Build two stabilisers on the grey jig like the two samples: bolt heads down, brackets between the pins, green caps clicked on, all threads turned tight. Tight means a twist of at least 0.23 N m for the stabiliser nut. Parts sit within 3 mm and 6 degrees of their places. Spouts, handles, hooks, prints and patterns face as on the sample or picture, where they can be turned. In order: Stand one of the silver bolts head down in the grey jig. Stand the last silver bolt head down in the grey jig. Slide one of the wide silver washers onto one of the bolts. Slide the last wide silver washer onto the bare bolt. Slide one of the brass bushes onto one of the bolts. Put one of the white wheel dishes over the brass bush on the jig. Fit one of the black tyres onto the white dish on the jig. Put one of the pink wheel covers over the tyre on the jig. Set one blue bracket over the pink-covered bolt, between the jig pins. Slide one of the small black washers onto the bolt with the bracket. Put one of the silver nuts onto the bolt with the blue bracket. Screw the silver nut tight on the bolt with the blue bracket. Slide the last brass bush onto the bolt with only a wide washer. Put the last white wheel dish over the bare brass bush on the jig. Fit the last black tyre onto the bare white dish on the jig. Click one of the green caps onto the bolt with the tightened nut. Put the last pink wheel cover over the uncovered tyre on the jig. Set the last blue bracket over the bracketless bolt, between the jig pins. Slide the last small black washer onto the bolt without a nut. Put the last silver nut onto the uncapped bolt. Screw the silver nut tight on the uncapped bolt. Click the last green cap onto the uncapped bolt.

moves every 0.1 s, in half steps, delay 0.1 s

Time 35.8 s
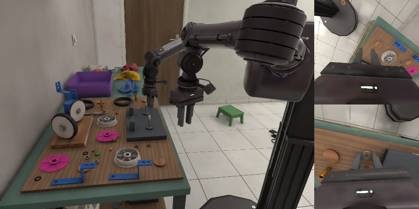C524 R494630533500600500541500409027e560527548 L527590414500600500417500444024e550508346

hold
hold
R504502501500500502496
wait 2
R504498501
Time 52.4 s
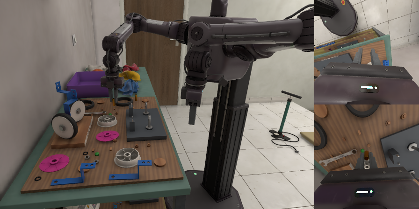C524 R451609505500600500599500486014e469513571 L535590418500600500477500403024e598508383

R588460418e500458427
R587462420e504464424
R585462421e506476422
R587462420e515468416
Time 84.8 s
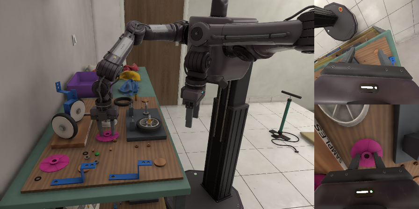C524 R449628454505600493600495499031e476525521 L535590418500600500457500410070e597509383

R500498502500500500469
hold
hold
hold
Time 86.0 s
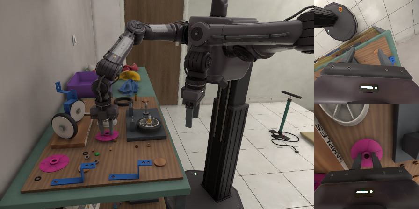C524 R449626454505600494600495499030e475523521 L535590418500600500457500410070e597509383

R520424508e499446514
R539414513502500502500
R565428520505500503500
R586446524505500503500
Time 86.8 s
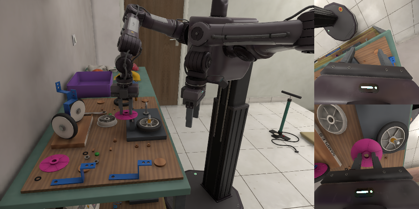C524 R474603461500600499600499499030e474505531 L535590419500600500457500410070e597509383

R528496509
R513496506
R505498503500500500500
hold
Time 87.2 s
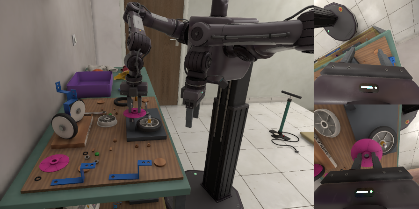C524 R479602462500600499600500498030e475504531 L535590418500600500457500410070e597509383

hold
hold
hold
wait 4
R505498505
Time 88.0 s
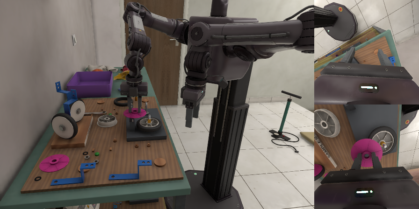C524 R479602462500600500600500499030e475504531 L535590418500600500457500410070e597509383

R513498506
R530498509
R547498513
R558498517
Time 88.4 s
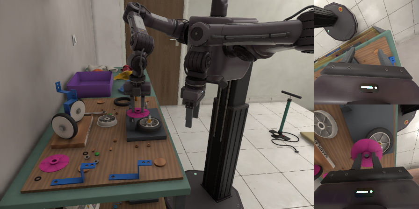C524 R485602463500600499600500499030e474504532 L535590418500600500457500410070e597509383

R560502517
R543518514502500500500
R524530510
R511534504
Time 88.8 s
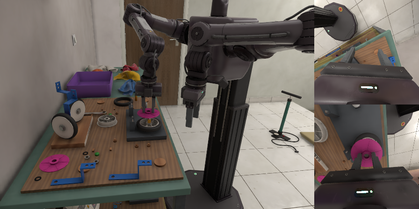C524 R495606466500600500600500499030e474507530 L535590418500600500457500410070e597509383

R503530504e500514490
R501524504e500510492
R502516502e501508494
R501510504
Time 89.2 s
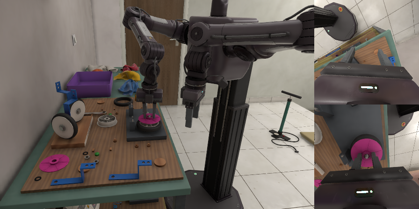C524 R495612466500600500600500499030e474509529 L535590418500600500457500410070e597509383

R501504504
hold
hold
R500498502
R500496502
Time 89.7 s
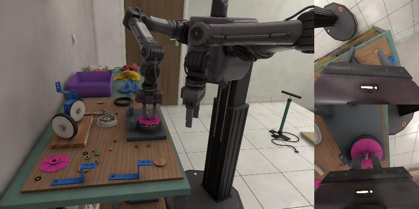C524 R495612466500600500600500499030e474509529 L535590418500600500457500410070e597509383

hold
R501496504
R501500504
R501504504
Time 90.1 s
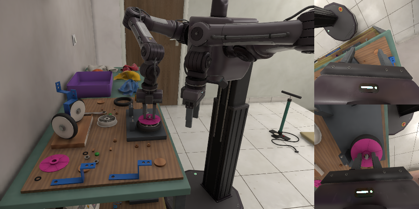C524 R495612466500600500600500499030e474509529 L535590418500600500457500410070e597509383

hold
hold
hold
R500502502
R500506502
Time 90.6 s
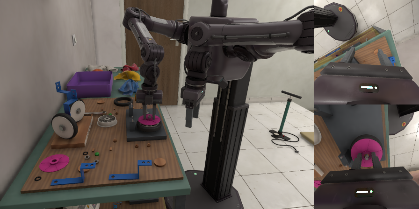C524 R495613466500600500600500499030e474510529 L535590418500600500457500410070e597509383

R502510502
R502512502498500500511
R501510504
R501506504500500500500
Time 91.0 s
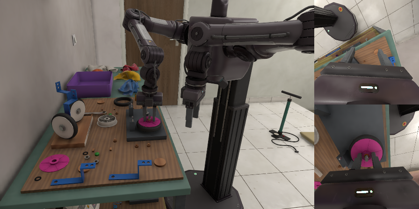C524 R495615466500600500600500499030e474512528 L535590418500600500457500410070e597509383

hold
hold
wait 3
R501494504
R501486504
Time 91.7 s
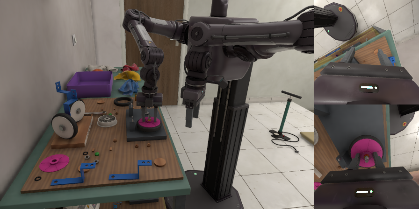C524 R495616466500600500600500499041e474512528 L535590418500600500457500410070e597509383

R498472511
R495460525
R488454557
R480454587e486464586
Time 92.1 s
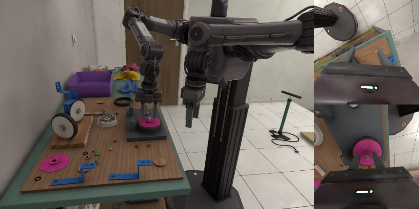C524 R494609470500600500600500499041e472507536 L535590418500600500457500410070e597509383

R476460608e488466608
R474464621e495476623
R472468623e504486629
R471470624e516492637
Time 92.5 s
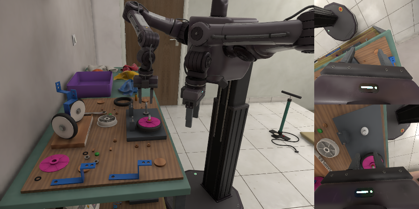C524 R488600494500600499600500499041e471501564 L535590419500600500457500410070e597509383

R471470626e530500639
R471470624e544508636
R473472613
R476476600
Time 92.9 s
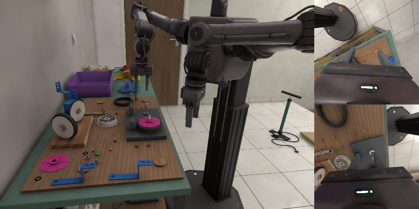C524 R483594517500600499600500499041e478502587 L535590419500600500457500410070e597509383

R484482578
R488488555
R492492532
R496496513
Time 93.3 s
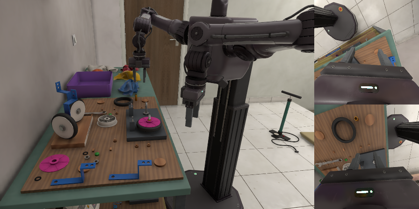C524 R478590536500600499600500499041e489509608 L535590419500600500457500410070e597509383

R501498504
hold
hold
hold
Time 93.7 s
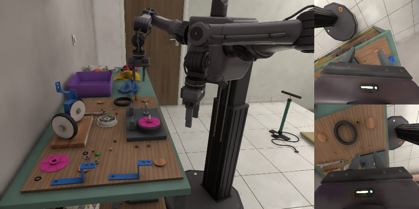C524 R478590536500600500600500499041e489509608 L535590419500600500457500410070e597509383

L502498502
hold
R502500500
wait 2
B500501499
B500505492
B501513478
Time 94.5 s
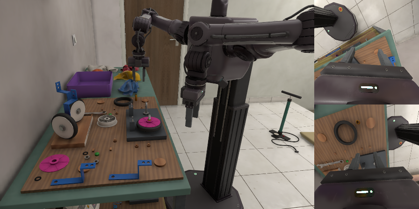C524 R478590536500600500600500498041e490509608 L534590419500600500457500410070e596509382

B503521462
B504529449
B505534440
B505537434
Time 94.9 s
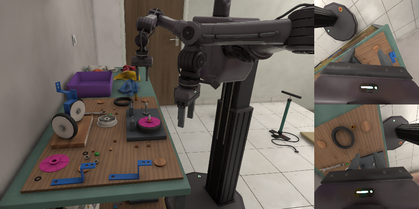C524 R485590540500600500599500486041e508509608 L526590416500600500445500416070e580509370

B506538431
B506537433
B505534439
B504529448
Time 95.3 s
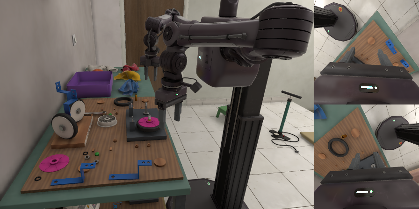C524 R497590542500600500594500465041e533509606 L511590413500600500429500429070e555509357

B503522461
B502514475
B501505490
hold
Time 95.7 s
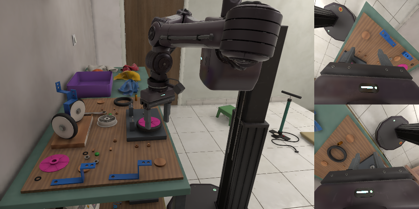C524 R503590542500600500590500456041e543509603 L503590412500600500422500437070e544509354

hold
hold
R502498498
hold
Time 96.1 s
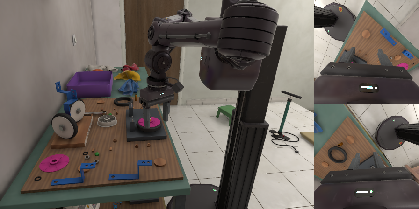C524 R503590544500600500590500456041e543509603 L503590413500600500422500437070e544509354

hold
hold
hold
L500500500500498500500
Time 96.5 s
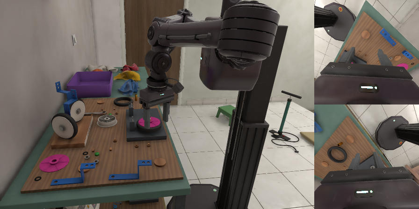C524 R502590543500600500590500456041e543509603 L503590413500600500422500437070e544509354

L497506494500494500465
L487516486500482500500
L473528477500470500500
L458544463500454500500
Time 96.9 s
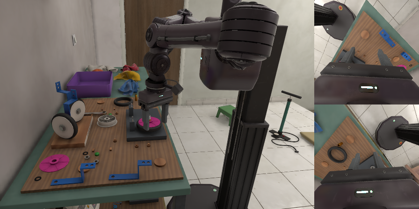C524 R503590543500600500590500456041e543509603 L501593411500600500429500430067e544510354

L446558451500440502500
L437568447498430502500
L435570445498428502500e468510512
L444566450500436502500e468506514
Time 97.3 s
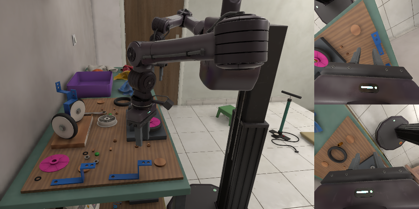C524 R502590543500600500590500456041e543509603 L490604402500600500462500408035e541514354

L454556460500448502500e473518509
L468544471500462502500e479530506
L481532483500476500500
L490518492500488500500
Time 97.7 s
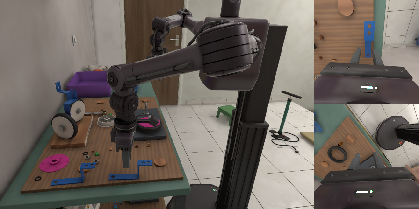C524 R502590543500600500590500456041e543509603 L478618392500600500504500400035e535519356

L496508499498496502500
L500502500
hold
hold
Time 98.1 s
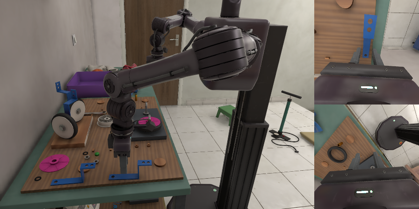C524 R502590543500600500590500456041e543509603 L477620391500600499508499400035e534519356

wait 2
L500498502
hold
L502498502
hold
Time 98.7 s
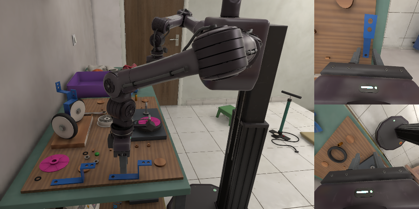C524 R502590543500600500590500456041e543509603 L477620392500600499507500400035e534519357

hold
L502502502
L502508502
L502520500502500500500e498520498
L502530498
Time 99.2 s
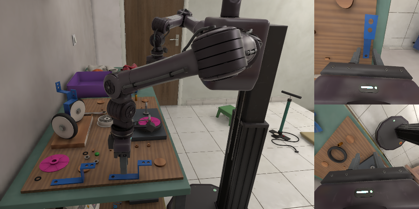C524 R502590543500600500590500456041e543509603 L477622392500600500507500400035e534519357

L502534498
L500530500
L504522499e496518501
L502510502e500514498
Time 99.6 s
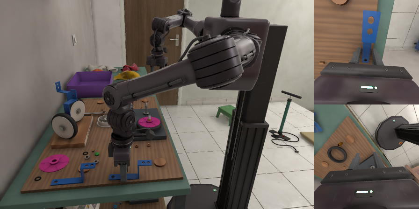C524 R502590543500600500590500456041e543509603 L477630391500600500507500400035e532524357

Le498510500
hold
hold
L502498500500500500465
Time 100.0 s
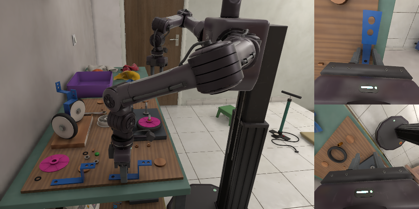C524 R502590543500600500590500456041e543510603 L477630391500600500507500400035e533526357

hold
hold
hold
hold
hold
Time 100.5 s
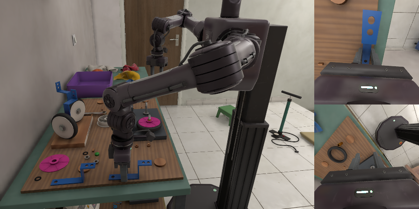C524 R502590543500600500590500456041e543510603 L477630391500600500507500400024e533526357

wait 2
L502494502
L503490504500502500500
L504478509500514500500
L505468517500528500500
